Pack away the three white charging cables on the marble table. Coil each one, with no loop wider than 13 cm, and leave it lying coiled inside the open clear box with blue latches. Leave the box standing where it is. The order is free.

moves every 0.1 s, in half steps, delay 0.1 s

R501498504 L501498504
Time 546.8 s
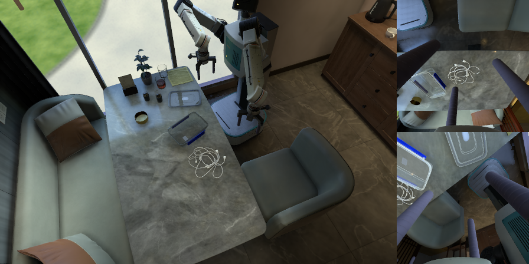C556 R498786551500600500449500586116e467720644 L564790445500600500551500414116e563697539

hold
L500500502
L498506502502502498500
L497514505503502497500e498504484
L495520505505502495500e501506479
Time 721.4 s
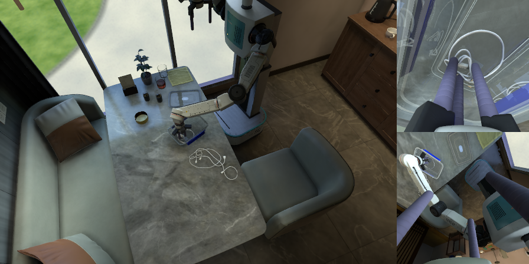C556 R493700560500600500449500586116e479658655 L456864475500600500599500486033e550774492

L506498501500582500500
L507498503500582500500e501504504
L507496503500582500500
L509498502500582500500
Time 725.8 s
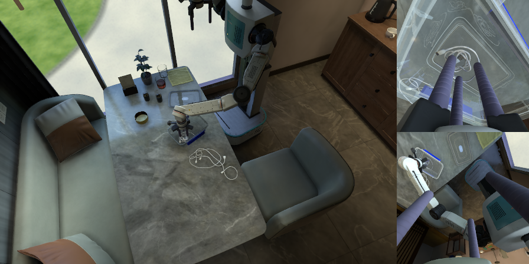C556 R493700560500600500449500586116e479658655 L460857475500600500490500599043e556773488

L501430504500458500500e501474487
L502426502500454500500e499470486
L500438502502460500500e496476491
L500458502502474500500
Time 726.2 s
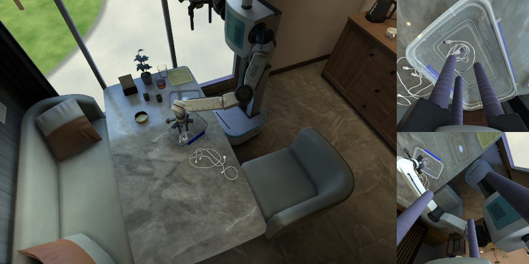C556 R493700560500600500449500586116e479658655 L460843475499600500461500592043e558768484

L500480502500486498500
L501492504
hold
hold
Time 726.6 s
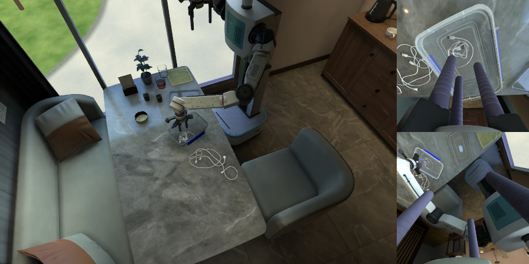C556 R493700560500600500449500586116e479658655 L459838475500600500449500586043e557765483

L512496489500484500500
L522494472500462500497
L535494455500436500500e526494488
L546492442500418500500e535494484
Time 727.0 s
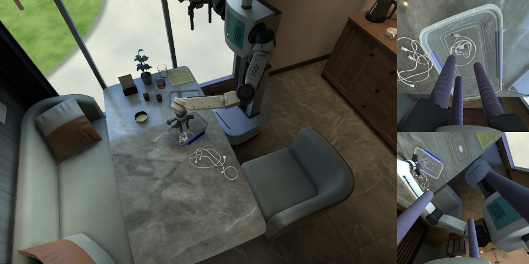C556 R492700560500600500449500586116e479658655 L462838472500600500437500578040e560764482

L552492439500410500500e541490482
L552494439500406500496e537488483
L554496439500406500500e536488486
L556498440500404500500e536488486
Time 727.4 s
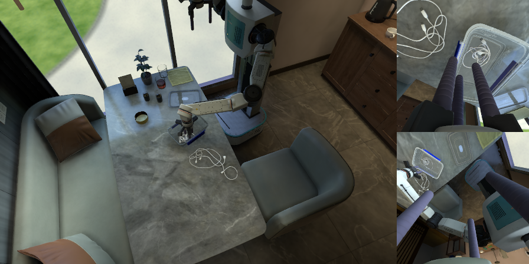C556 R493700560500600500449500586116e479658655 L472837458500600500402500522036e569762477

L557500442500402500500e536488488
L557502444500402500500e532490489
L557500442500402500497e531490491
L557500442500402500500e527490492
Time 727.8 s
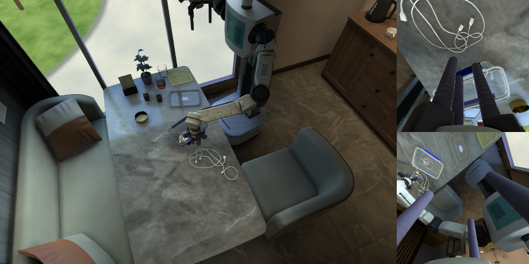C556 R493700560500600500449500586116e479658655 L485837444500600500414500449036e578759474

L559500442500402500500e525488492
L560500441500400498500e521492495
L560500439500398498497e518490496
L560502439500398500500e518492496
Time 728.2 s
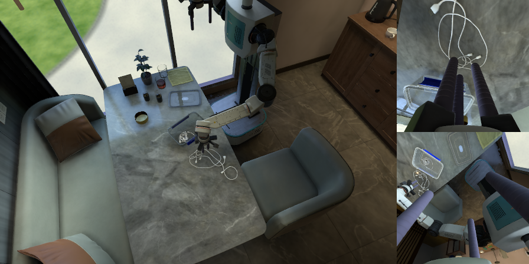C556 R493700560500600500449500586116e479658655 L498838431500600500472500404033e586756472

L558500440500398500500e516492498
L560500441500396500500e512494497
L560500439498396500497e510492498
L560500441498398500500e503496497
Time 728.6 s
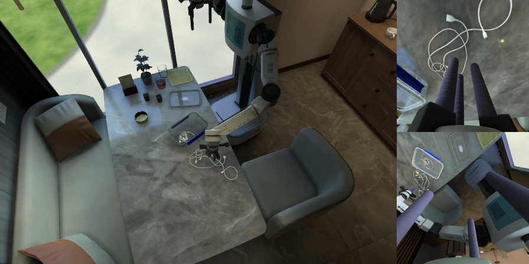C556 R493700560500600500449500586116e479658655 L511839417500600501549501413030e591754471

L554500447500408500500e496500501
L541500462500434500500e489502498
L524498478500460498500
L511496493498482498500
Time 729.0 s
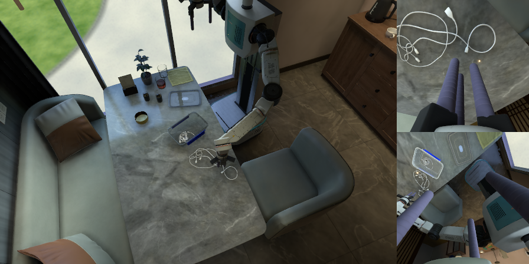C556 R493700560500600500449500586116e479658655 L522840405500600501593501462027e592753471

L502496502498496500500
hold
L501498504500500500500
R501502504 L501500504
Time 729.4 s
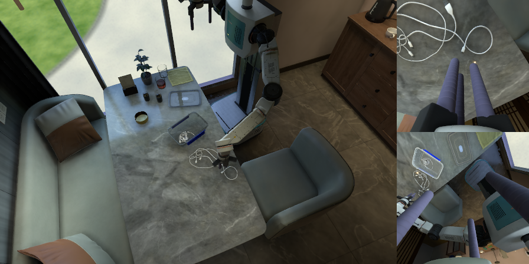C556 R492700560500600500449500586116e479658655 L523840403500600500595500470027e592753471

R501512504e498516492 L500510502e488518503
R501528504e500532492 L500526502e490534502
R501542504e498544492 L499540504e490546502
R500548502e495546495 L498546502e488548503
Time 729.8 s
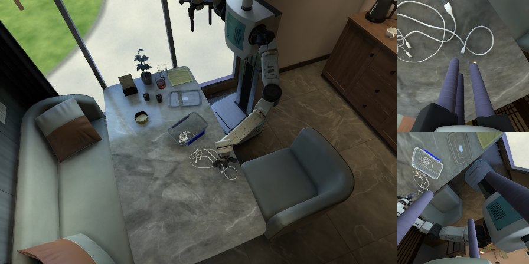C556 R493703560500600500449500586116e479662655 L524843403500600500595500470027e592756471

R501546504e497544495 L501544504e488546503
R501542506e499542494 L501540504e492542502
R503538505e501542494 L501536504e492542500
R503534503e503542493 L502532502e492544500
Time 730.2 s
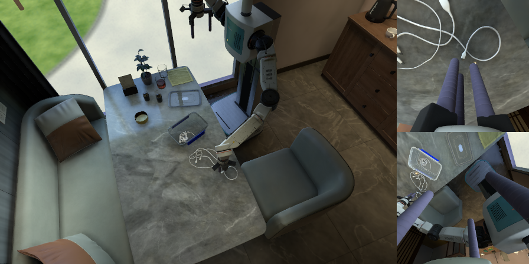C556 R492714560500600500449500586116e478671655 L523854403500600500595500470027e592766471

R500526502e506538492 L502524502e496540501
L501510504e496524501
hold
R501498506
